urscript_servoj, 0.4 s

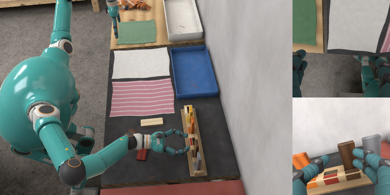R joints 106 92 -94 120 -12 -55 -143, 669 -325 106, 99 -3 -13, -5 -98 -19, 43, tips 0 -31 146, 12 30 147, -12 30 147. L joints 61 123 -7 110 -54 101 -60, 380 393 217, 0 0 -100, 0 -100 0, 126, tips 0 75 145, 12 -74 147, -12 -74 147. Torso joints 329. Base. Camera 557 -1050 1201, -3 67 -74, 100 -5 -8
servoj([1.8420, 1.5993, -1.6432, 2.1015, -0.2182, -0.9615, -2.4950]) # right
rq_move(168) # right
set_thumb([0.000, -0.031, 0.146]) # right
set_index([0.012, 0.030, 0.147]) # right
set_middle([-0.012, 0.030, 0.147]) # right
servoj([1.0581, 2.1470, -0.1165, 1.9122, -0.9481, 1.7617, -1.0459]) # left
rq_move(0) # left
set_thumb([0.000, 0.075, 0.145]) # left
set_index([0.012, -0.074, 0.147]) # left
set_middle([-0.012, -0.074, 0.147]) # left
set_torso([0.329])
set_base([0.000, 0.000, 0.0000])

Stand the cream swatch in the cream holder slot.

servoj([2.0103, 1.6305, -1.6115, 2.1778, 0.3628, -0.9379, -2.3547]) # right
rq_move(160) # right
set_thumb([0.000, -0.032, 0.146]) # right
set_index([0.012, 0.031, 0.147]) # right
set_middle([-0.012, 0.031, 0.147]) # right
servoj([1.0570, 2.1471, -0.1134, 1.9114, -0.9478, 1.7632, -1.0453]) # left
